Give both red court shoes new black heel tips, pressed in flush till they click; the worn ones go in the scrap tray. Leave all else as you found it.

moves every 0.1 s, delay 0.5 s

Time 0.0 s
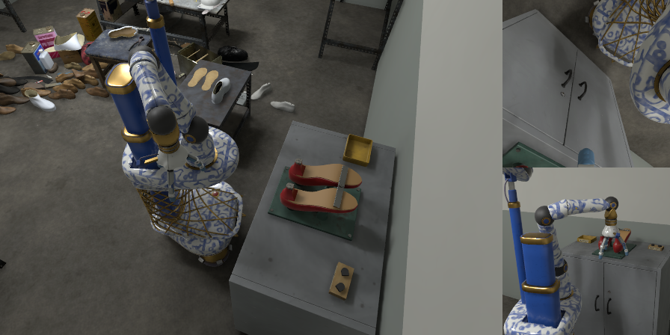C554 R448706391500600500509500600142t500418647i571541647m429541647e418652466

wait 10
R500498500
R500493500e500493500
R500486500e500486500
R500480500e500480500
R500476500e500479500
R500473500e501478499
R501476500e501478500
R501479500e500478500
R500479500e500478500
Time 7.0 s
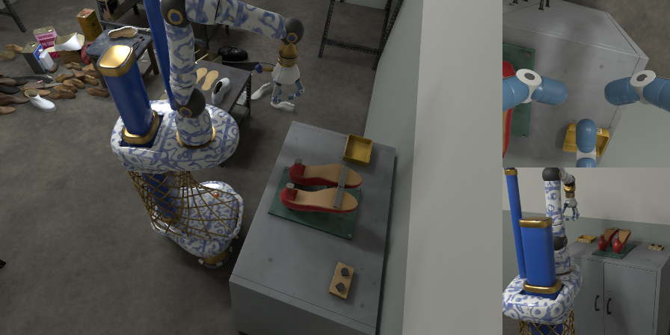C554 R534684461500600500559500580034t500475632i521512632m479512632e455608462

B515471470
B508485485
hold
hold
hold
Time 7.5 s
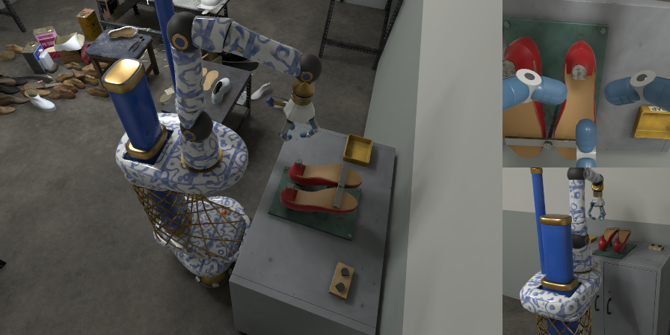C554 R541684414500600500573500568034t500475632i521512632m479512632e463608432

hold
R499509494
R498520489
R496530482
R496535479
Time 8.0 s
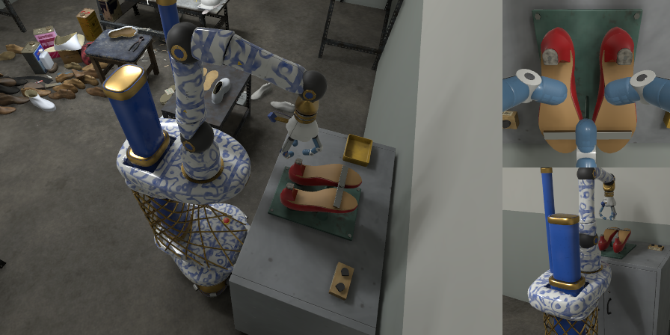C554 R542684401500600500577500564034t500475632i521512632m479512632e464608423

R496536479
R496533481
R497528485500499500500
R498522490
R499512495
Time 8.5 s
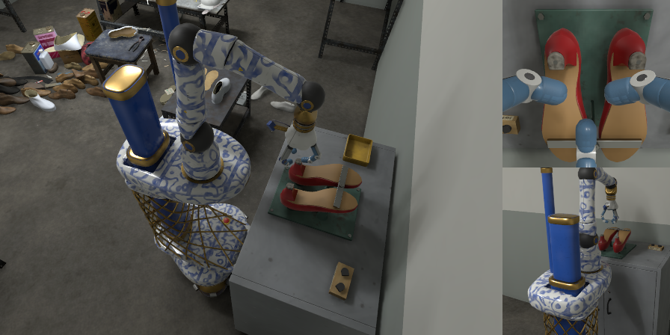C554 R541691396500600500577500564034t500475632i521512632m479512632e466608421

hold
hold
hold
R501507500
R501514500
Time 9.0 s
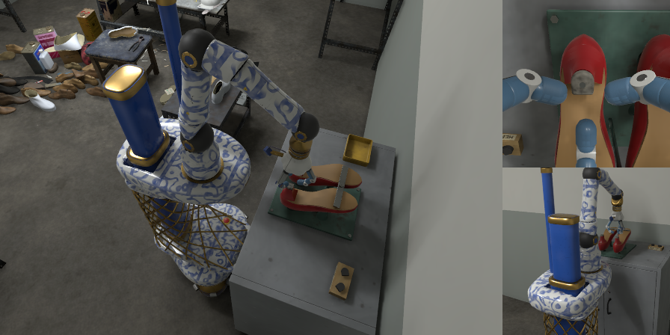C554 R539708388499600501576500565034t500475632i521512632m479512632e473609417

R501516500
R500512501
R499506501
hold
hold
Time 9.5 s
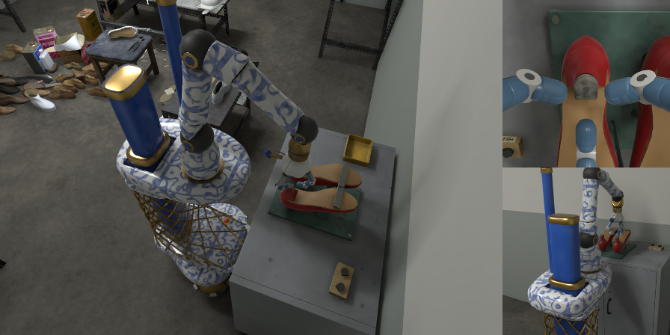C554 R539710387500600500576500565034t500475632i521512632m479512632e473609417

Rt500504500i498499500m502499500
Rt500506500i496498500m504498500
hold
Rt500504500i496498500m504498500
Rt500498500i496498500m504498500
